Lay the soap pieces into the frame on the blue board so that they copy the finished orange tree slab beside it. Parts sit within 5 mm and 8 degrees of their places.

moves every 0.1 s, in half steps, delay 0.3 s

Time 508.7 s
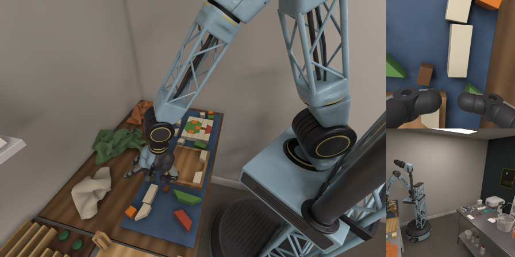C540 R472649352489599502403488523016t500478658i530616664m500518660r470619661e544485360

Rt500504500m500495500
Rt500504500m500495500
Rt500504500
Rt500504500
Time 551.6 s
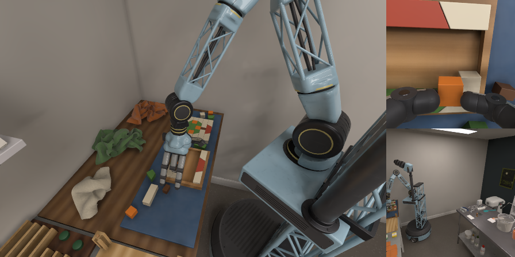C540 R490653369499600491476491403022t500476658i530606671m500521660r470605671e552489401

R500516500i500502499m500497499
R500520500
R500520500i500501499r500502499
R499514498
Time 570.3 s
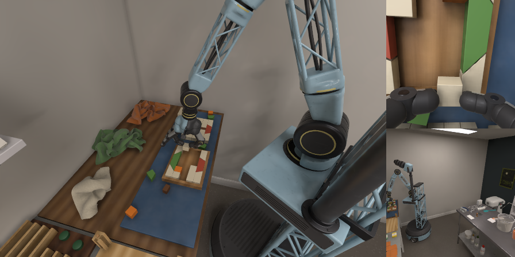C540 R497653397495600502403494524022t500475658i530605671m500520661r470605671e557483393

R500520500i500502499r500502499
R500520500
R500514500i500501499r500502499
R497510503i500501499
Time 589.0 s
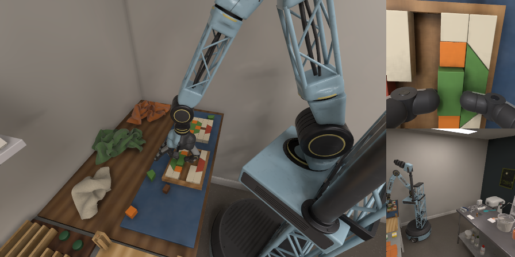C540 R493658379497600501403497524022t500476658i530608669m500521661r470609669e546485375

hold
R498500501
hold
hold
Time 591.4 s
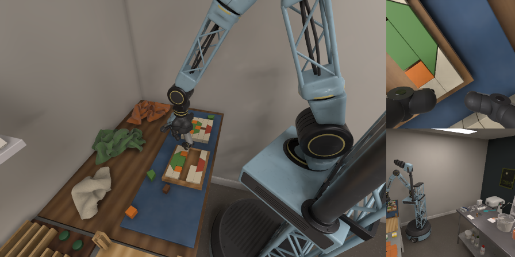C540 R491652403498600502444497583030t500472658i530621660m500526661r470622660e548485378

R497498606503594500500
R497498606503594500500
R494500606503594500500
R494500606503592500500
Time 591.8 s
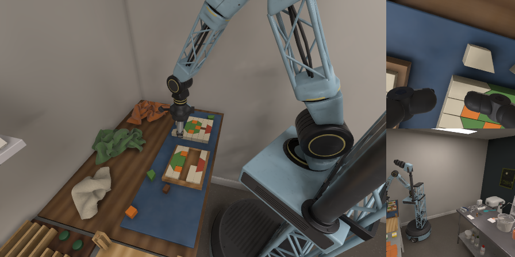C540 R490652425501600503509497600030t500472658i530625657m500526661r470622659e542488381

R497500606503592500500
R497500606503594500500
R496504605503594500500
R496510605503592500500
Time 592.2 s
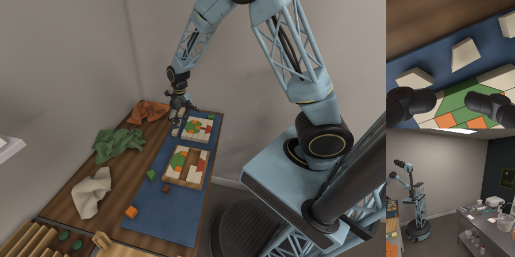C540 R488652446503600502570496572030t500472658i530625656m500526661r470622659e534495384

R498516598501588502500
R498520589501580502500
R499518562501556502500
R499514535503532500500
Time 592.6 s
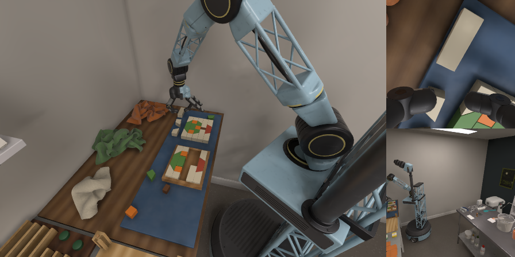C540 R487653468504600500599496513030t500472658i530625656m500526661r470622659e523506390

R500506516503514500500
hold
hold
hold
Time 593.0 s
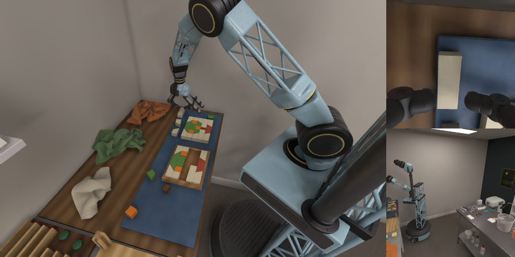C540 R487656479504600499597496477030t500472658i530625656m500526661r470622659e517515396

R500500497
hold
hold
hold
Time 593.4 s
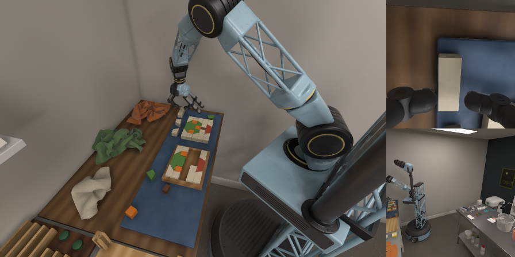C540 R487657480504600499597496476030t500472658i530625656m500526661r470622659e516516396

hold
R500514500
R500524503
R500528503
R500520503
R502512499
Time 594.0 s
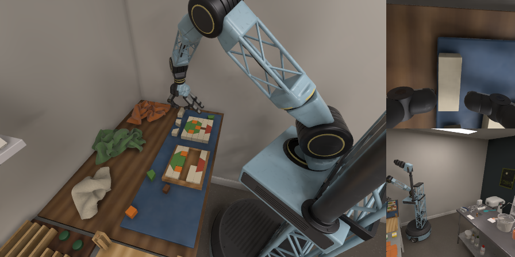C540 R487657479504600500597496476030t500472658i530625656m500526661r470622659e516516396

hold
hold
hold
hold
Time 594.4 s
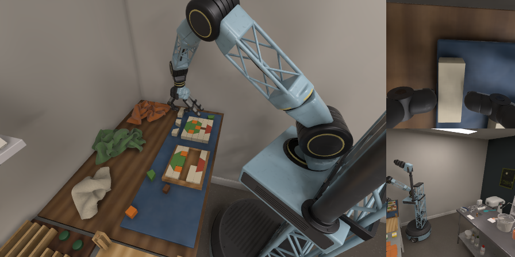C540 R487662480504600500597496476030t500472658i530625656m500526661r470622659e514519398

hold
R500498503
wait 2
R503500500
hold
Rt500502500m500498500r500503497
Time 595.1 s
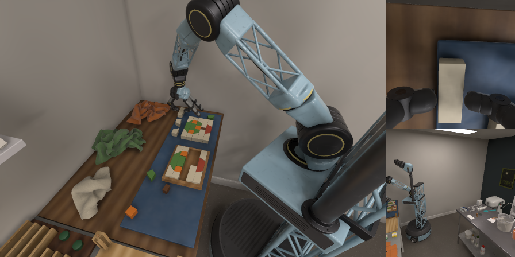C540 R487662480504600500597496476030t500472658i530625656m500526661r470622659e515519398

Rt500505500m500494500
hold
Rt500504500m500494500r500503497
Rt500500499m500494500
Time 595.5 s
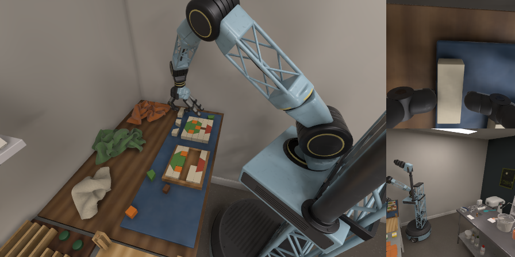C540 R487662480504600500597496476030t500472658i530625656m500525661r470622659e515519398

Ri500498502m500497498r500503498
R500498500t500501498i500493506m500496497r500499500
R500486500i500493506r500496503
R499470498t500504499i500492506m500495498r500492506
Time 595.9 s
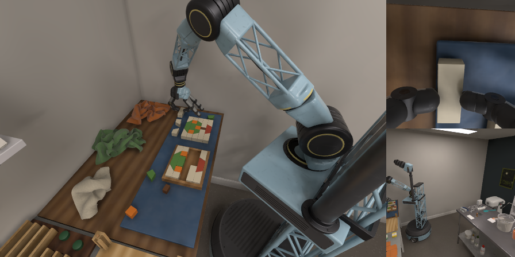C540 R487662480504600500597496476022t500475659i530625656m500520661r470621660e515519398

R502452490i500492506r500492506
R505444475i500492506r500492506
R512450441i500492505r500492505
R522468409
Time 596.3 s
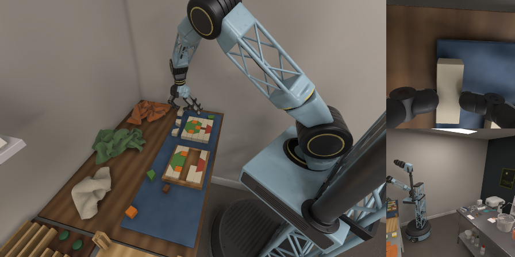C540 R487658480504600500597496476022t500475658i530617663m500520660r470616664e515517397

R526484384i500495503r500495503
R528494372
R529500369499502498500
R529500369
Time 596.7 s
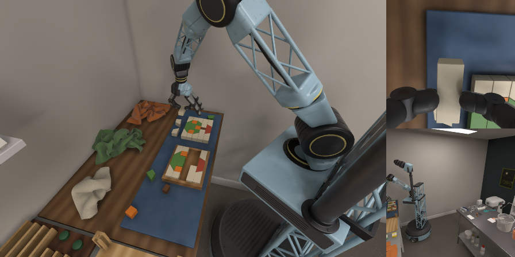C540 R490650466504600500597496476021t500475658i530608669m500520661r470607670e521507387

R530500370
R530498370
R530500370
R529500369
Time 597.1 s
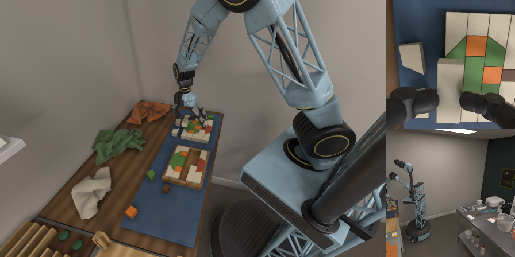C540 R496649439504600500597496475021t500475658i530606671m500520661r470605671e528497372

R529502369
R530506370
R528510380
R524512394
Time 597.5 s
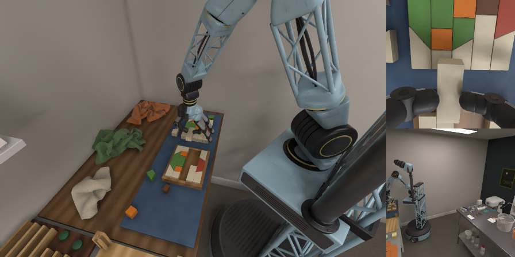C540 R503650413504600500597496475021t500475658i530606671m500520661r470605671e538489357

R516512427
R508510461
R504506486
hold
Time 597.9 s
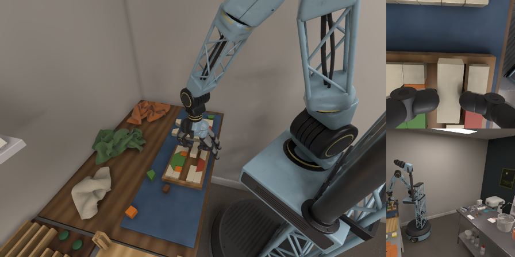C540 R509652389504600500597496475021t500475658i530606671m500520661r470605671e546485346

hold
R498498501
hold
R501502504500500503500
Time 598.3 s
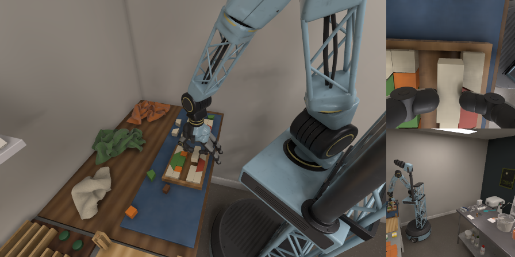C540 R510653386505600499597495475021t500475658i530606671m500520661r470605671e547484344

R502504506t500503498i500501499m500496498r500501499
R502504506500498503500i500502499r500502499
R501506502r500503498
R500512500i500502499
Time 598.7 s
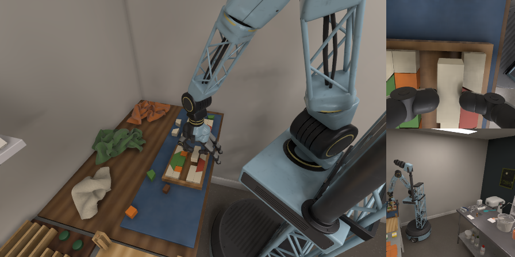C540 R510653386504600499597496475021t500475658i530606671m500520661r470605671e547484344

R500518500r500502499
R500520500i500501499
R503520500r500501499
R504516502
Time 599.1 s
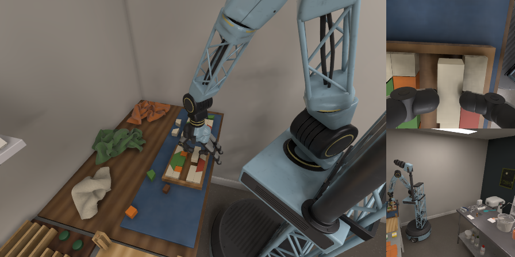C540 R510655387503600499597497476022t500475658i530608669m500520661r470608669e546485346

R505510503
R505504503
R505500503
Ri500501499r500501500
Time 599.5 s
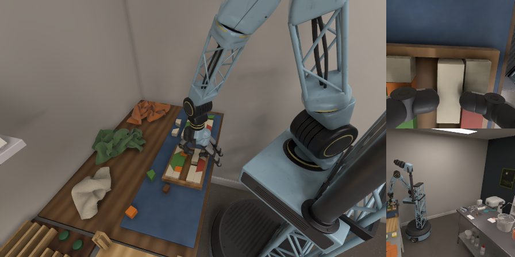C540 R510659387503600499597497476022t500475658i530609669m500520661r470609668e542487347

hold
hold
Rt500501499m500498499
R503502500t500500501i500499501m500499500
Rt500499500m500501500
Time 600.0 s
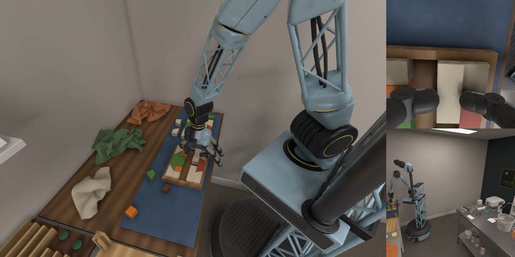C540 R511659387503600499597497476022t500475658i530609668m500520661r470611668e542487348

Rt500499500
R500500500t500499499m500502500
Rt500498499m500503500
Rt500496500m500505500
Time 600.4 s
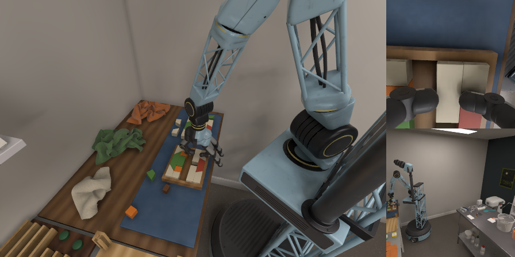C540 R511659387503600499597497476022t500474659i530609668m500520660r470610668e542487349

Rt500497500
R500498500m500504500
R500490500m500501500
R500480503i500504497m500501500r500503498
R495470515t500501500i500510493r500508494
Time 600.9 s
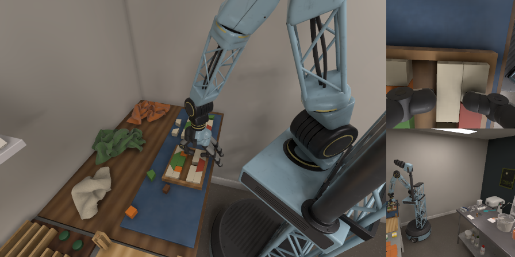C540 R511659387503600499597497476030t500471658i530609669m500524660r470610668e542487349

R485466534i500512492r500511492
R473474566500498497500i500510493r500510492
R462486597500494497500i500506495r500506495
R454496617500494497500i500503497r500503497
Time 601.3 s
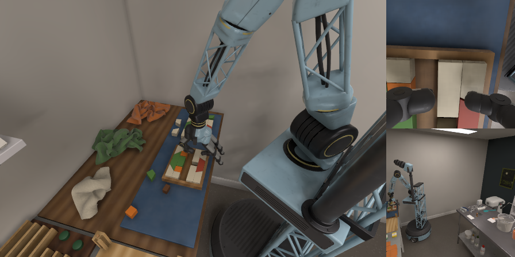C540 R511656389503600499597497476032t500471658i530613666m500526660r470613666e544485348

R452498624499494498500i500502498r500505496
R452500624500494500500i500504496
R451502623502494499500r500503497
R452506622502494499500
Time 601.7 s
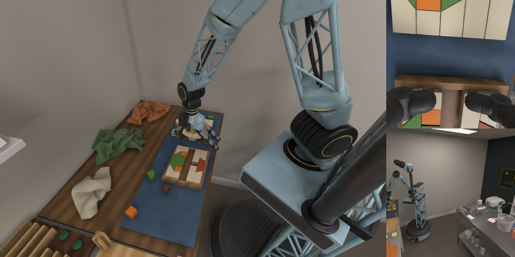C540 R503652406504600499598496479031t500472658i530621660m500526660r470621661e539488354

R452510622502494499500i500505496
R455514616500494500500
R459518602500494500500i500503497
R473518572
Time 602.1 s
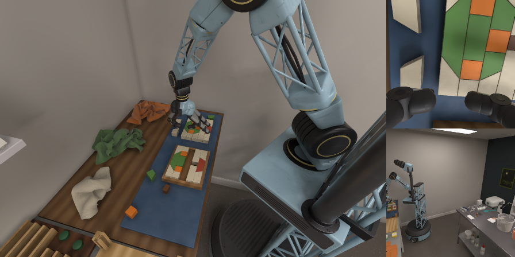C540 R493652431506600499598494484031t500472658i530621660m500526660r470625657e527497366

R485516540
R495508515
hold
hold
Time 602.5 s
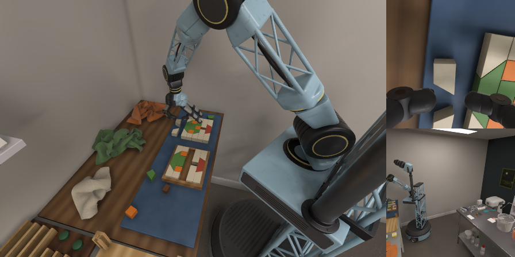C540 R484656452507600498599493487031t500472658i530625657m500526660r470625657e518507379

hold
hold
R500512500
R499524498
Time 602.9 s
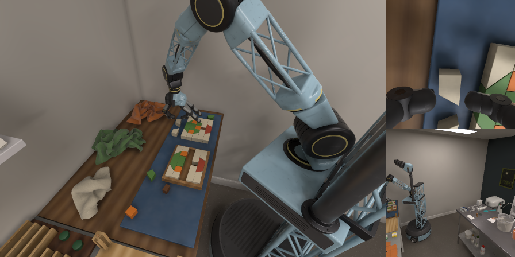C540 R483657454507600499599493487031t500472658i530625656m500526660r470625657e518509381

R500528497500502500500
R502522499
hold
R500504500
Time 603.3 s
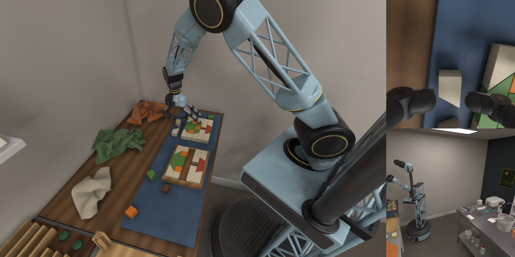C540 R483659454506600499599494487031t500472658i530625656m500526660r470625657e517510381

R500500500
hold
Rt500502500m500498500
Rt500505500m500494500
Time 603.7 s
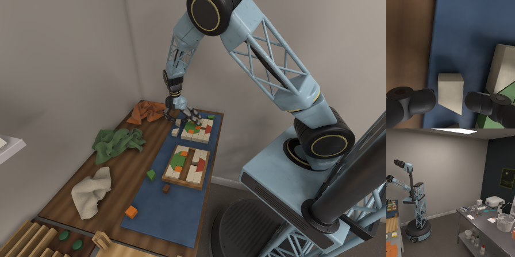C540 R483662454506600499599494486031t500472658i530625656m500526660r470625657e515511382

hold
Rt500504500m500494500
Rt500503500m500494500
Rt500499499i500498502m500497498r500499501
Rt500500499i500493506r500494505
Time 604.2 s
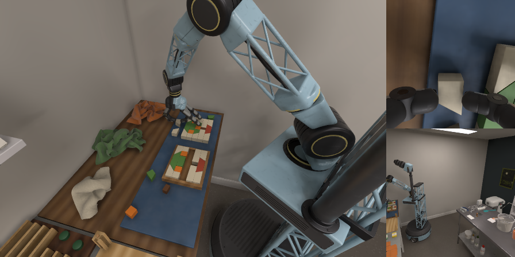C540 R483662454506600499599494486023t500475658i530625656m500522661r470625657e515511382

Ri500493506r500493506
Rt500502499i500493506m500496499r500492506
Ri500493505r500492506
hold
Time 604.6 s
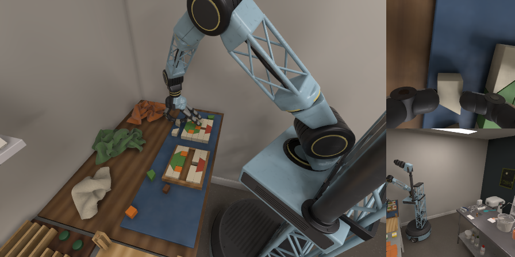C540 R484662454506600499599494486022t500475658i530623658m500520660r470623658e515511382

R500498500t500503499r500495504
R500486500i500495503m500495498r500495504
R500470500i500494504r500494504
R502452490i500494504r500496502
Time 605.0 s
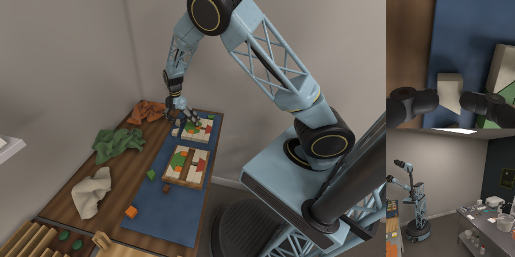C540 R484662454506600499599494486022t500475658i530614665m500520660r470614665e515511382

R507444475r500498501
R516452446500504500500i500497502r500498501
R527468418500506500500
R534484396500506500500
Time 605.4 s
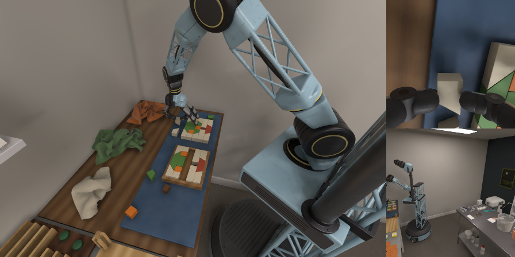C540 R484657453506600499599494486022t500475658i530608669m500520661r470608669e518508380

R536494386500506497500
R538500382499506498500
R536502381499508498500
R539504384500508500500
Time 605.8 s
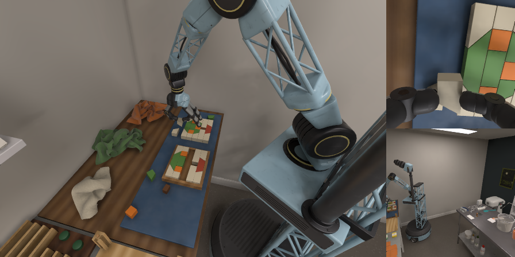C540 R489649438506600499598494483022t500475658i530606671m500520661r470607670e526499369

R539508384499506498500
R534510390499506498500
R530512404499506498500
R521510433
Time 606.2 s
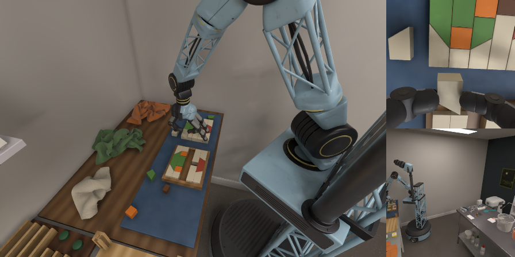C540 R497650414506600499597494478022t500475658i530605671m500520661r470606670e535491356

R511508464
R502504487
hold
hold
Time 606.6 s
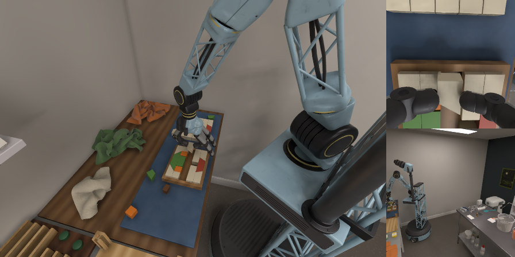C540 R503652394506600499596494474022t500475658i530605671m500520661r470606670e541488346

hold
R503502503
R505502506498498501500
R504504507t500502499i500502499m500496498r500501500
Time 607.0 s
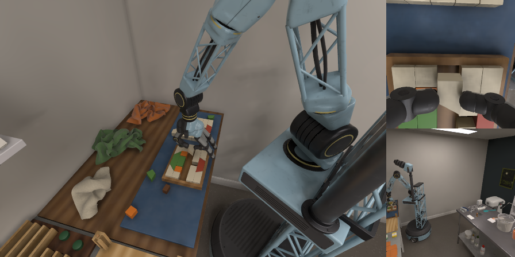C540 R504653393507600498596493475022t500475658i530605671m500520661r470606670e541488346

R501506504r500501499
R499512498i500502498r500502499
R500518497i500502499
R501520502
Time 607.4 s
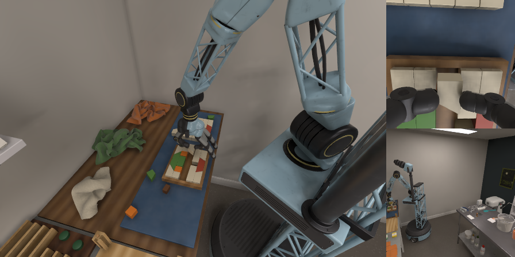C540 R504653394506600498597493475022t500475658i530606671m500520661r470607670e541488347

R501520502i500502499r500501499
R500514500
R501510502501498502500
hold
